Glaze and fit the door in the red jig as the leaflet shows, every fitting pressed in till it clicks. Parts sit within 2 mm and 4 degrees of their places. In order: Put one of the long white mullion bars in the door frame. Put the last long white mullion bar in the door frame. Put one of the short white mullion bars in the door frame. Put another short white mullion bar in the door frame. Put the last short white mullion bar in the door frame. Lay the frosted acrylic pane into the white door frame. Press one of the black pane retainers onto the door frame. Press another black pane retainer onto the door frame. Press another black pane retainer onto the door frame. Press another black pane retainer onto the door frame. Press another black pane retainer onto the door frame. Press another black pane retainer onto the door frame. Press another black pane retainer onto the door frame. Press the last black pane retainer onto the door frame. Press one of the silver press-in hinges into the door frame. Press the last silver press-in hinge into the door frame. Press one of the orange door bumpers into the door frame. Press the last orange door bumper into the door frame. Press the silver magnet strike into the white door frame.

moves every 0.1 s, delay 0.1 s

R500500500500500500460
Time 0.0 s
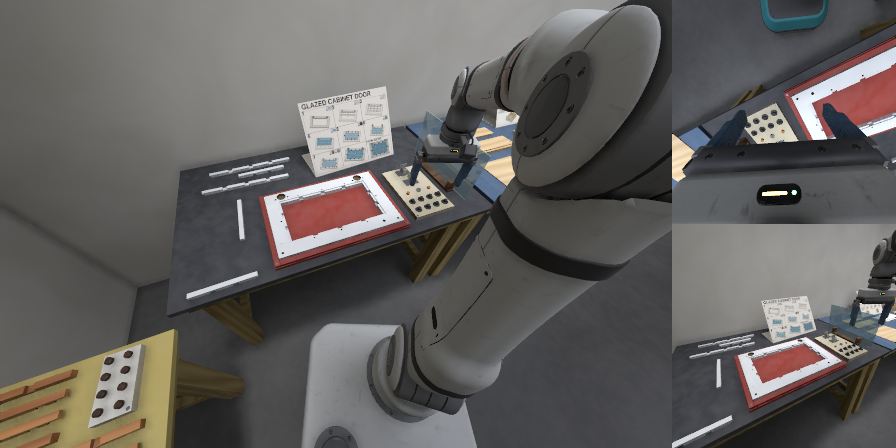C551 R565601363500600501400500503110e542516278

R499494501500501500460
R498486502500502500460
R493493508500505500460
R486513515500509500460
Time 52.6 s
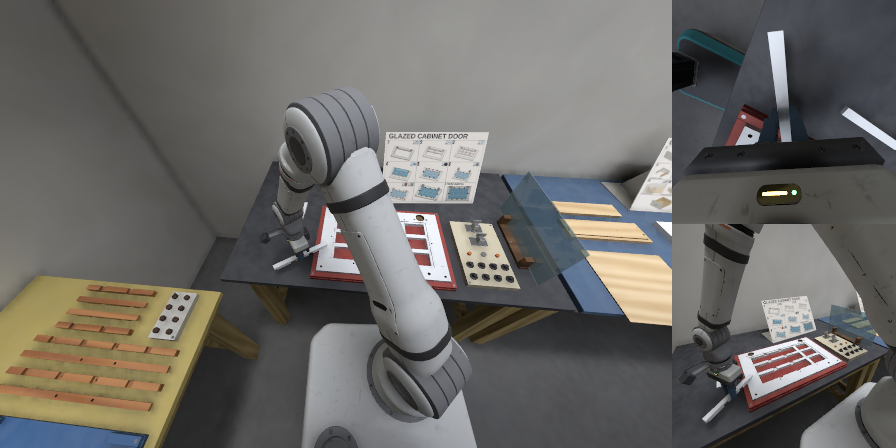C551 R470674352502600496445504583015e499538312

R537498513499481499500
R536498514499481499500
R536499514499482499500
R536499514499482499500
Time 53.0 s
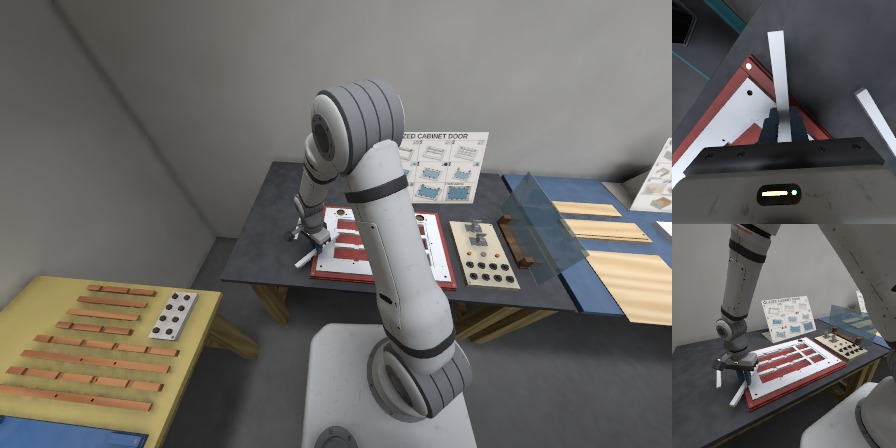C551 R485673358504600496425506566015e507537316

R536498514500481499500
R536498514500481499500
R536498514500481498500
R536499514499482498500
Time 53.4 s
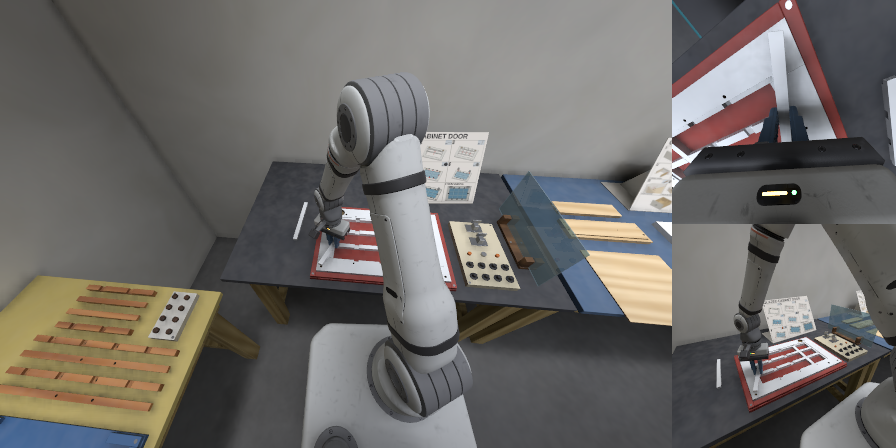C551 R501672364506600497410507543015e515536318

R536499514499482499500
R536499514500482499500
R534499513500482499500
R524505509500486499500
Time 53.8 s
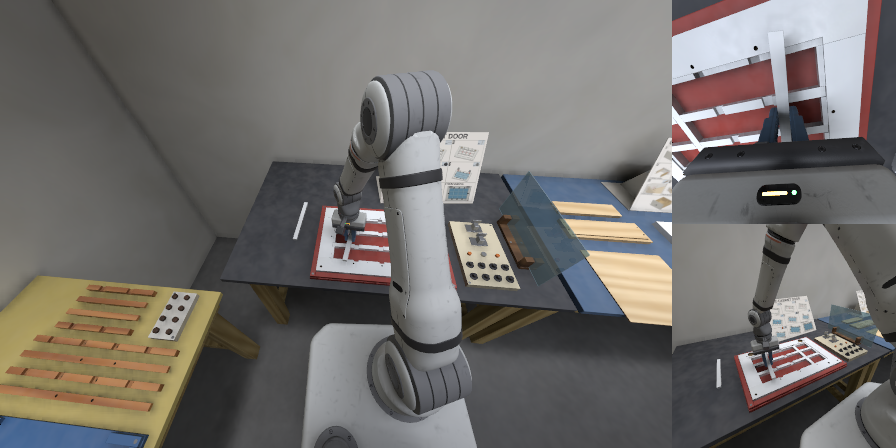C551 R516672369508600498402509518015e522537321

R514511505500491499500
R506509502
R502503501
hold
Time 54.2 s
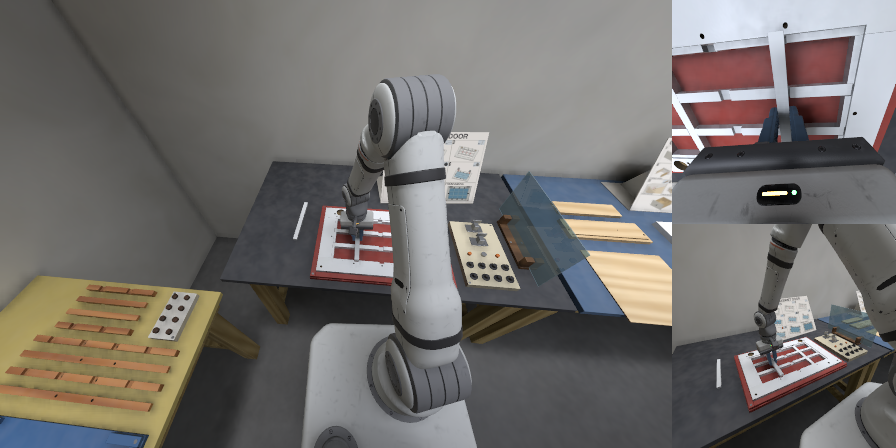C551 R519675371510600499401510510015e524538324

hold
hold
R500502499
R500505499499500500500
R500505500
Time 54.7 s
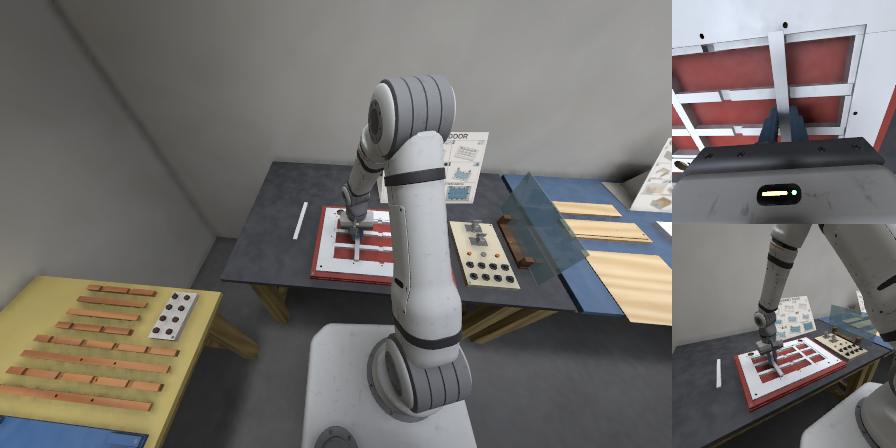C551 R519676371510600499401510510015e523539325

R500503503
R500502503
R500503501501500500500
R500502499502500500500
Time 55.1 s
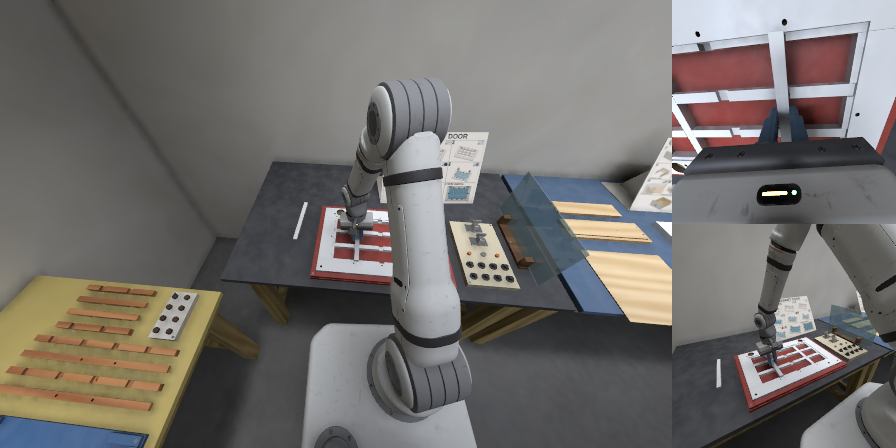C551 R519677371510600498401510510015e523540325

R500502498
R500502499
R498503500
R497504500500500502500
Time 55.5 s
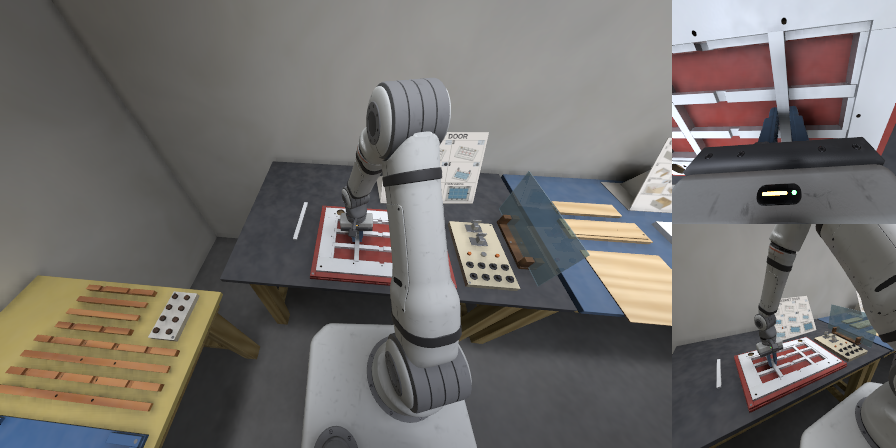C551 R519678371510600499401510510015e523540326

R498505500501500504500
R500505499501500506500
R500506499501500506500
R500507500500500505500
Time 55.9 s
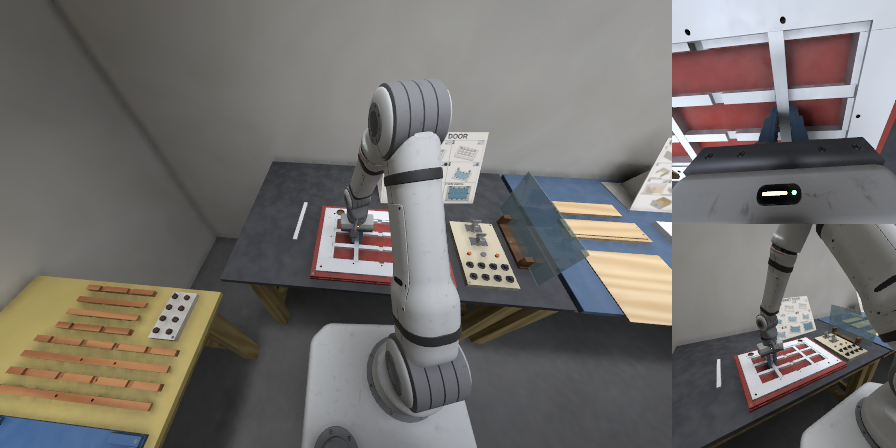C551 R519679371504600500401504510015e525541327

R501504500500500503500
hold
hold
R500503499500500500500
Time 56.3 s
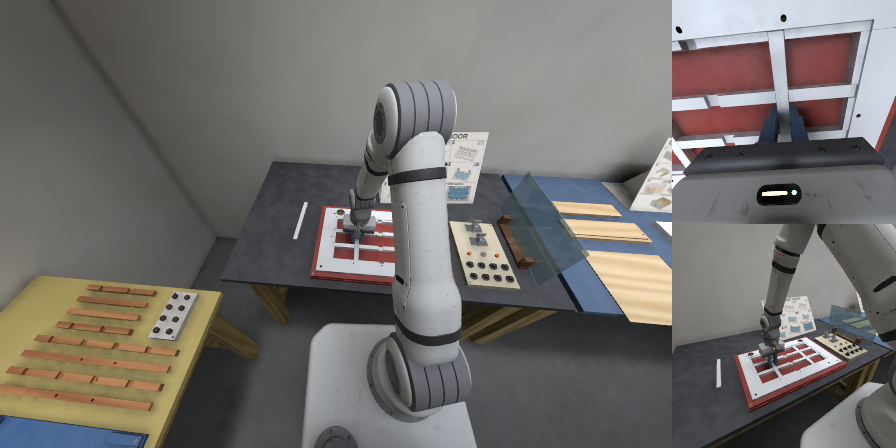C551 R519680372500600501400500510015e526541327

hold
hold
R500500500
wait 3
R500500500500500500513
hold
hold
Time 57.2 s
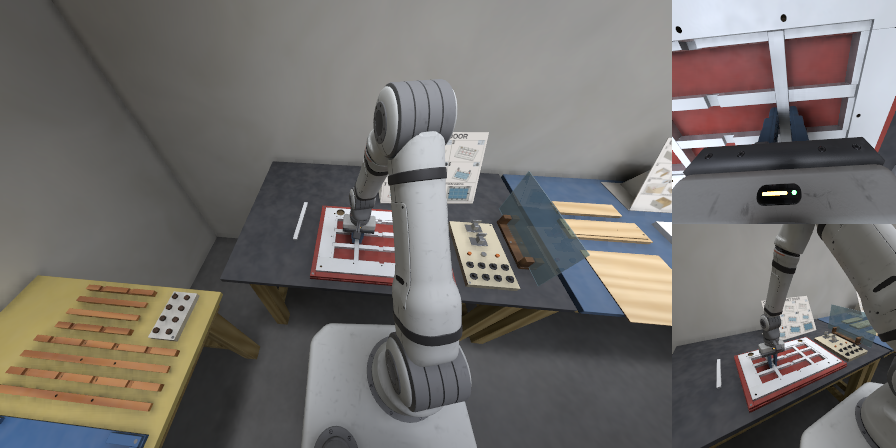C551 R519680371500600501400500510018e526541327

hold
R500499500500500500508
R498492500
R496484501
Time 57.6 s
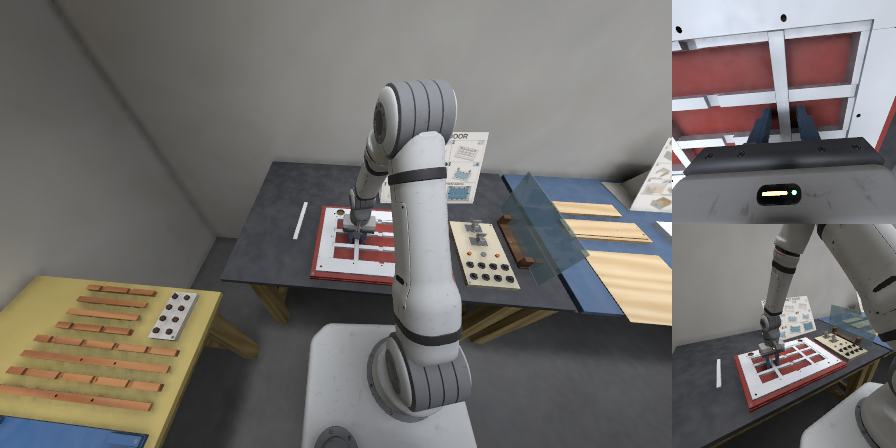C551 R519679371500600501400500510035e526540326

R484483507
R469489515500501500500
R457495520
R453497522499501500500
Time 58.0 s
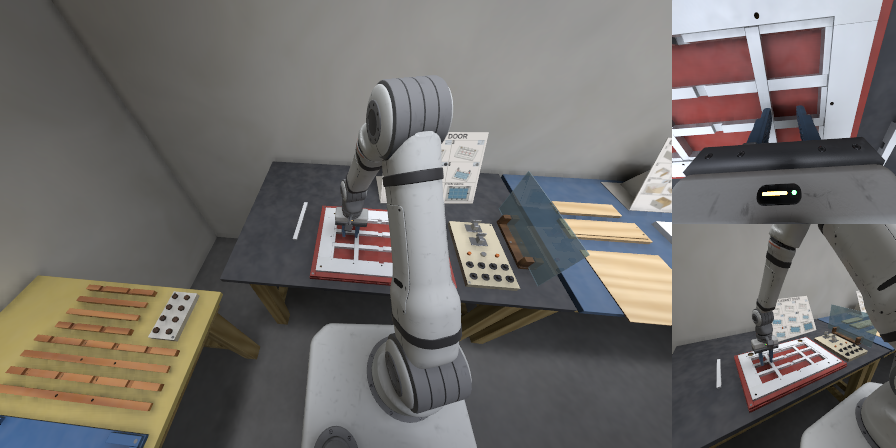C551 R508674377500600501401500510035e521540324

R453497523
R453498523500501500500
R452498523
R452497522500501501500
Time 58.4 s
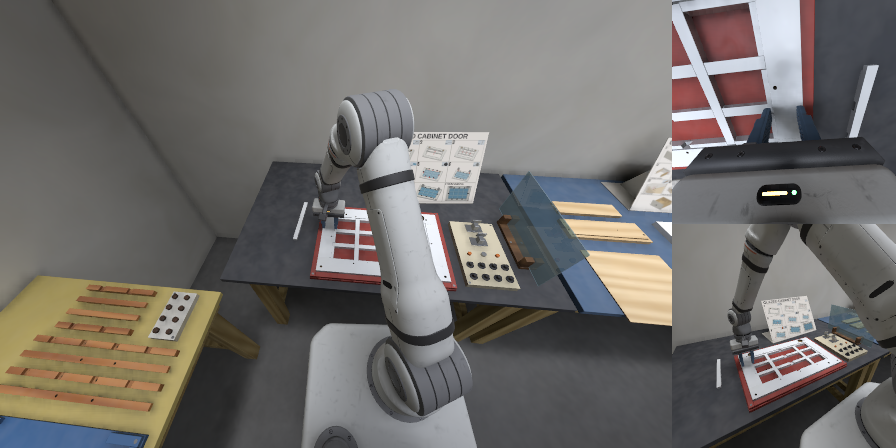C551 R488673386501600500401501512035e510546328

R452497523500501501500
R453498523
R456501521500501500500
R462505517
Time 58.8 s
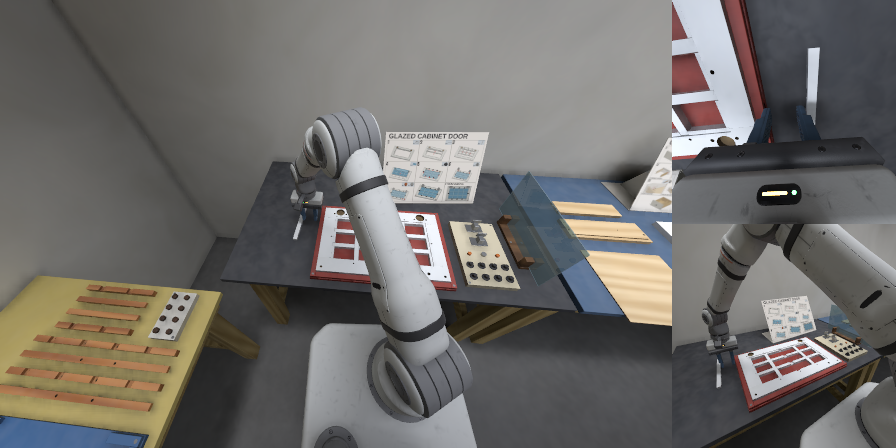C551 R468672396500600500401500513035e500555332

R475511512
R488516506
R497513502
hold
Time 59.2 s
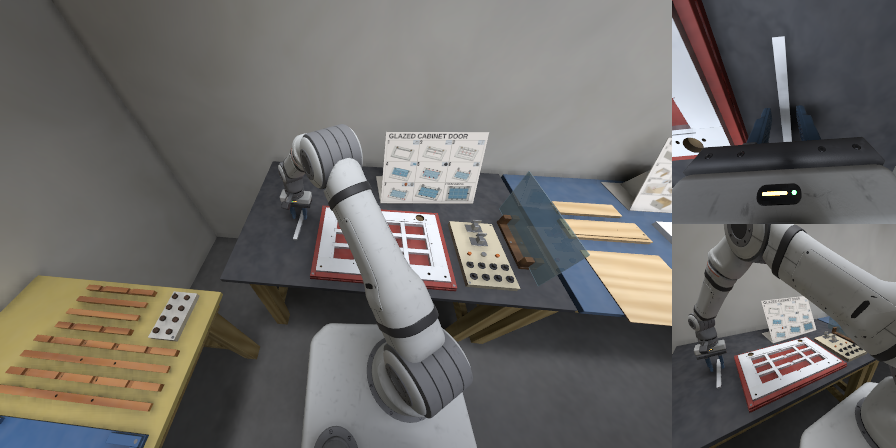C551 R461677399500600499401500513035e496562335

hold
hold
R500507499500501500495
R500514499500501500488
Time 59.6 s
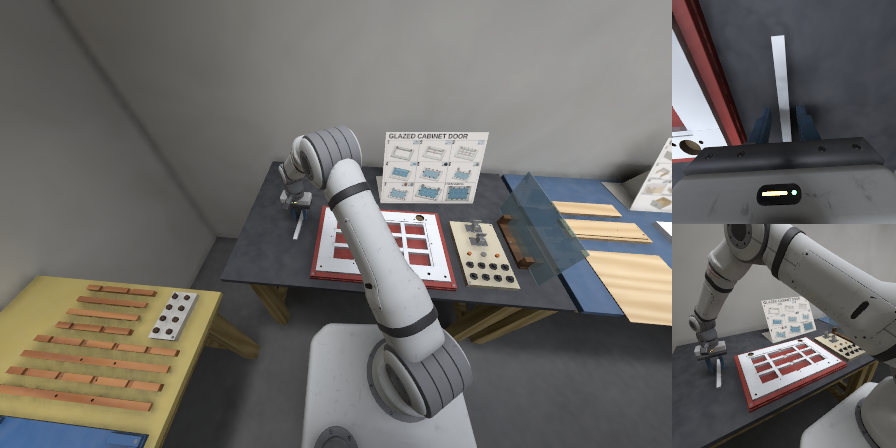C551 R461678399500600500401500514035e496563335

R500516500
R499511501
R500506500
R500502499
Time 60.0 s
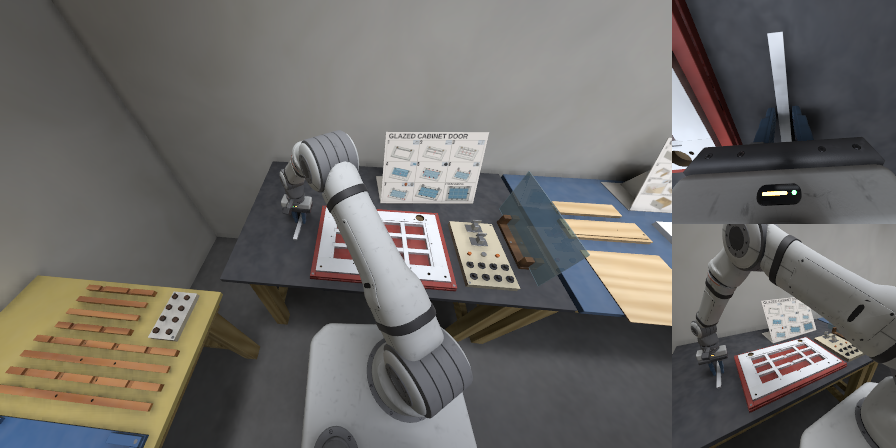C551 R461683399500600500401500514023e495566337

hold
R500499500501500500476
hold
hold
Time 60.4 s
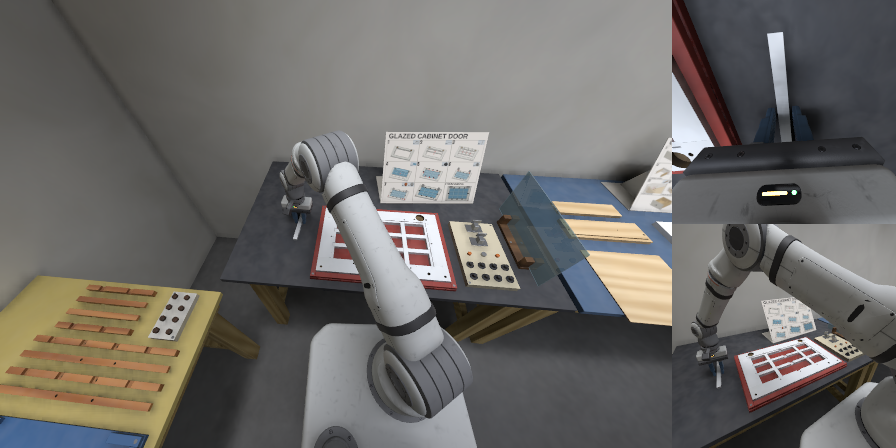C551 R461683399500600500401500514016e495565337

hold
hold
hold
R501489499
R504479498
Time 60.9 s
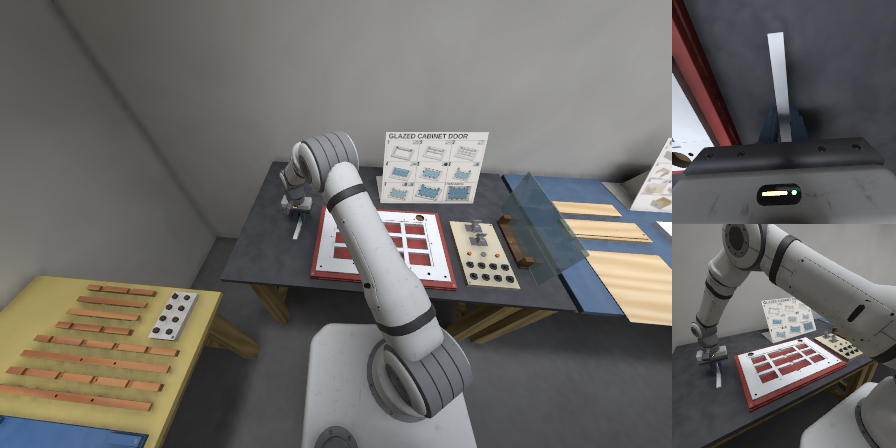C551 R461682399500600500401500514015e495564336

R516476494500499500500
R530481489499499499500
R542488485499499498500
R548494483
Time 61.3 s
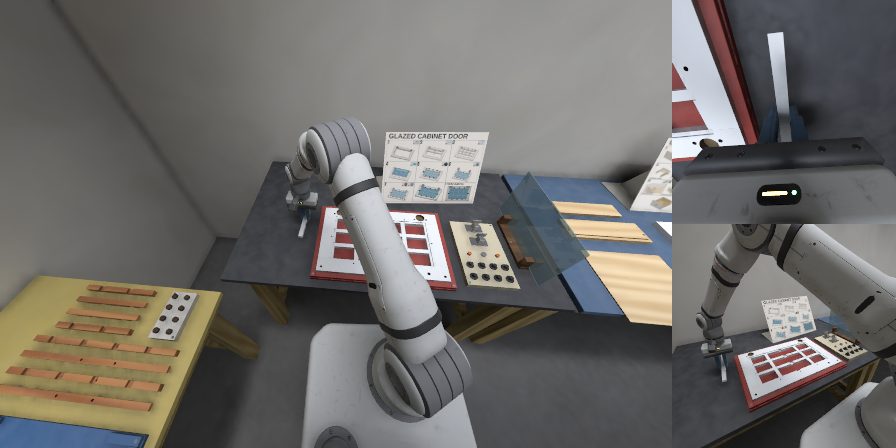C551 R472674395501600500401501513015e502555332

R550498481500499498500
R550498481499499498500
R549497481499500498500
R550497482500500498500
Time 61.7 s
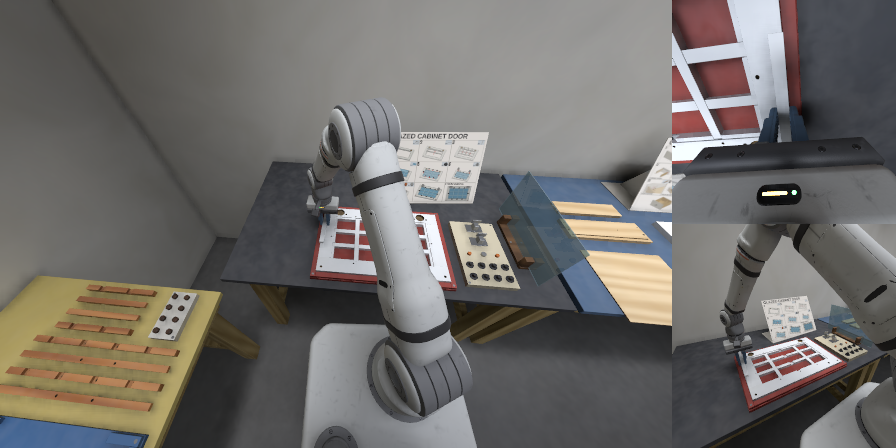C551 R493674387503600499401503512015e512546329

R550498482500499497500
R550498481
R549498481499499498500
R550497481499499498500
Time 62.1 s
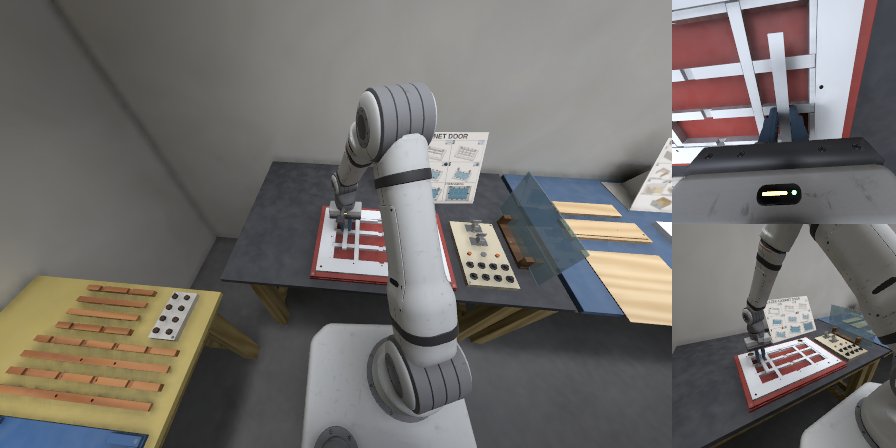C551 R514673379506600499401506511015e522540326

R550497482
R548498483500500498500
R545498483500500498500
R539499485500499498500
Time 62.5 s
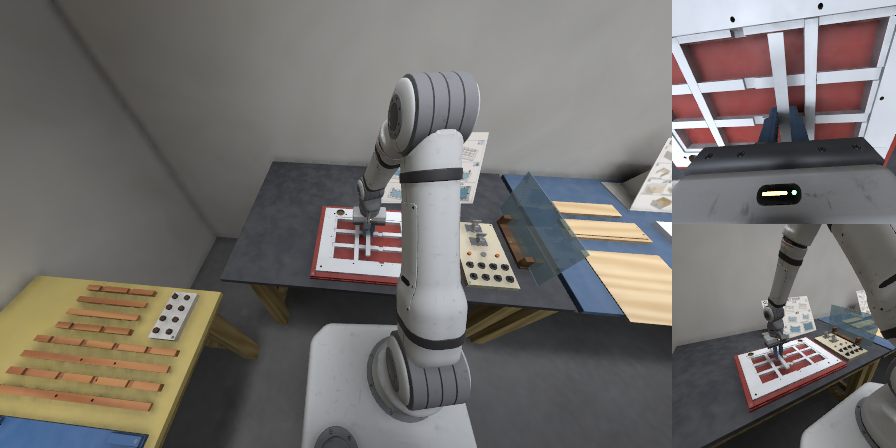C551 R534672372508600499401508510015e533536322

R527505490
R515511495
R505510498500500499500
R501504499500500499500
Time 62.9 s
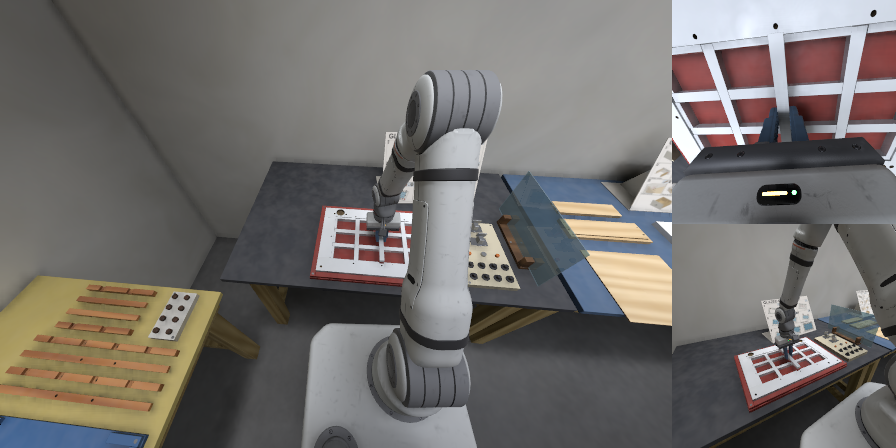C551 R542675369509600499401509509015e537537323

hold
R500499500
hold
R501502499
R501504498499500500500
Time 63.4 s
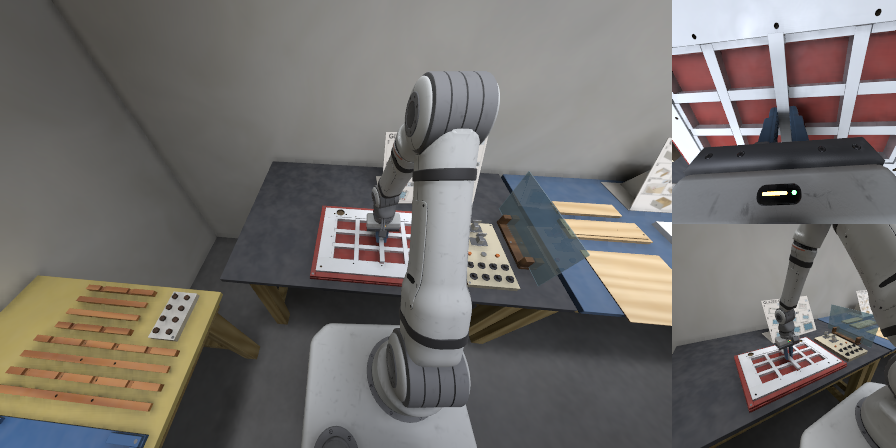C551 R542676369510600499401510510015e536537324

R502505498
R501503501499500500500
R500501502500500500500
R500502501501500500500
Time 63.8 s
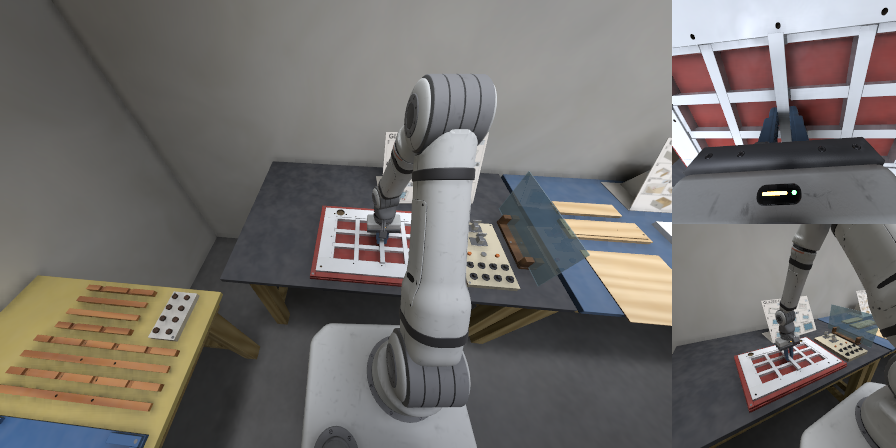C551 R542677369510599498401510509015e537538325

R500502500502500500500
R500503499
R499503499
R497502499
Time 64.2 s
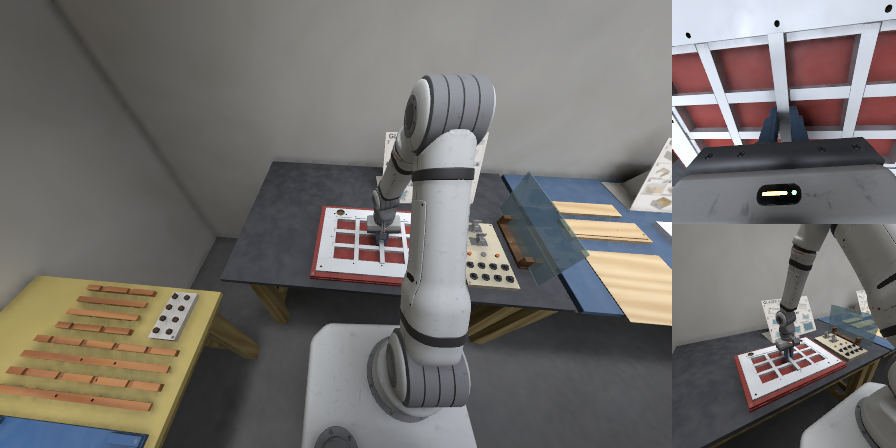C551 R542678369510599499401510509015e537538325

R497503500500500501500
R498505500501501504500
R500505499501500506500
R500505499500500506500
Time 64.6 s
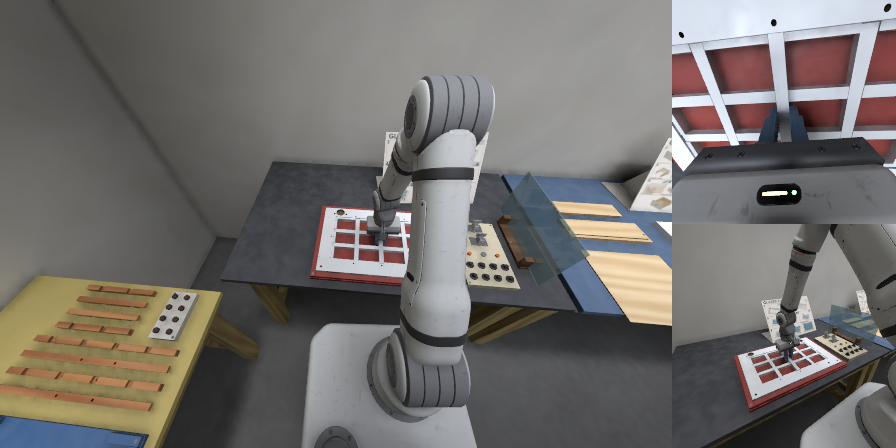C551 R542679369506600501401505510015e538539326

R500505499500500505500
R501503500500500504500
hold
R501502500500500500500
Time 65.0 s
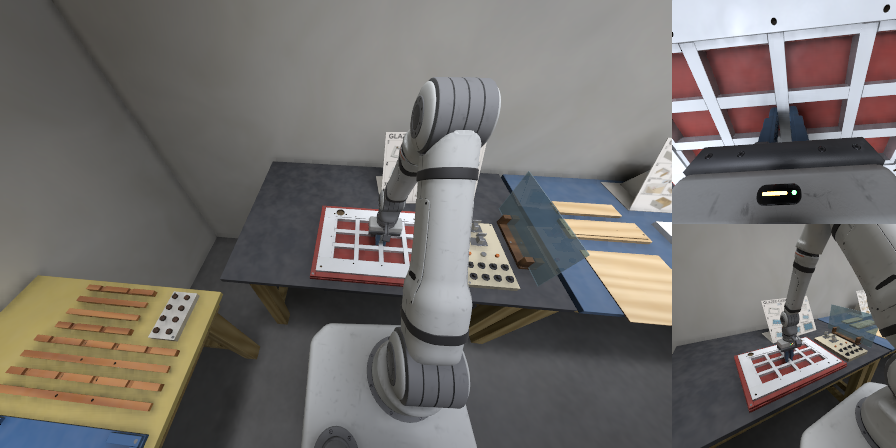C551 R542680369500600501400500510015e540540327

hold
R500500500
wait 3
R500500500500500500513
hold
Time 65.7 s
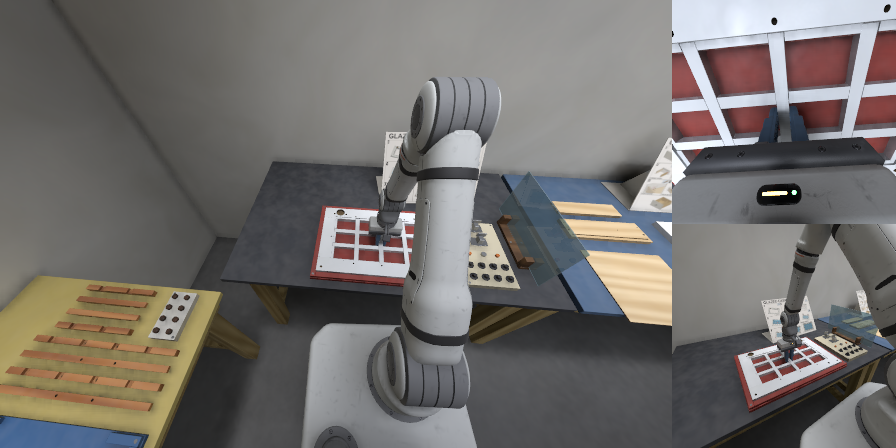C551 R542680369500600501400500510015e540540326

hold
hold
hold
R502493500
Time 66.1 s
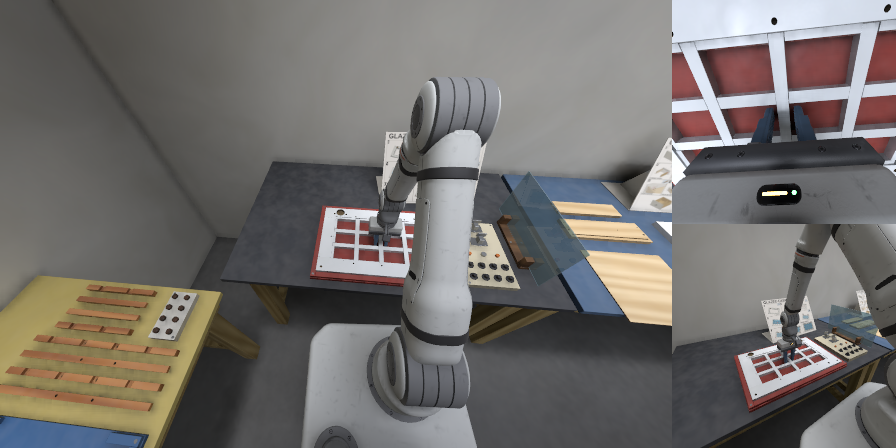C551 R542680369500600500400500510028e540540326

R504483500
R516477500
R532477500500500500503
R545479501
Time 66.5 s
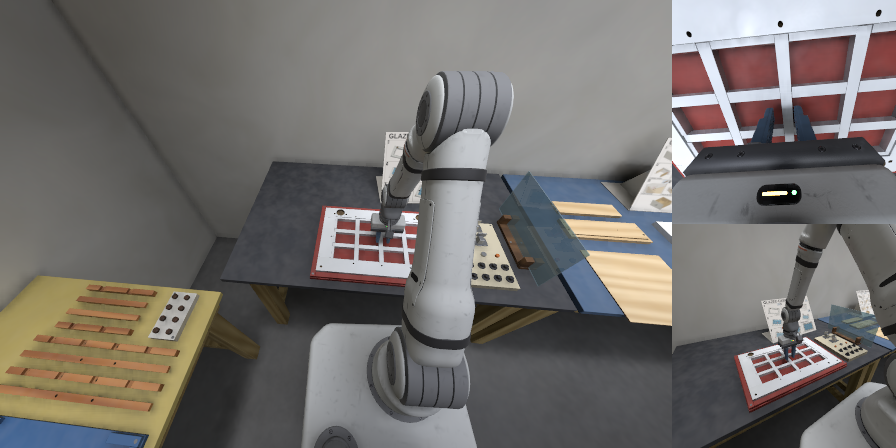C551 R547674369500600501400500510028e544535321

R550479501
R552480500
R553480501
R553481501
